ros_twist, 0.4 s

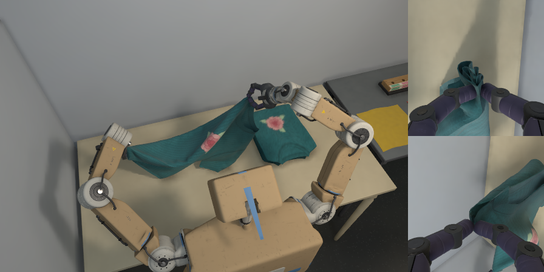R 468 -181 488, 68 30 -66, -70 0 -72, 0, tips 0 -10 144, 0 5 143. L 524 348 285, 41 0 -91, 91 0 41, 1, tips 0 12 144, 0 -5 143. Base. Camera -332 218 1409, 59 -15 -80, -28 -96 -3

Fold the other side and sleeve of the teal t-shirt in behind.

right_twist: {linear: {x: 0.011, y: 0.001, z: -0.029}, angular: {x: 0.00, y: 0.05, z: 0.00}}
right_gripper: {position: 0.000}
right_thumb: {thumb_x: 0.000, thumb_y: 0.000, thumb_z: 0.000}
right_index: {index_x: 0.000, index_y: 0.000, index_z: 0.000}
left_twist: {linear: {x: -0.069, y: -0.016, z: -0.056}, angular: {x: -0.02, y: 0.16, z: 0.00}}
left_gripper: {position: 0.000}
left_thumb: {thumb_x: 0.000, thumb_y: 0.000, thumb_z: 0.000}
left_index: {index_x: 0.000, index_y: 0.000, index_z: 0.000}
cmd_vel: {linear: {x: 0.000, y: 0.000}, angular: {z: 0.000}}
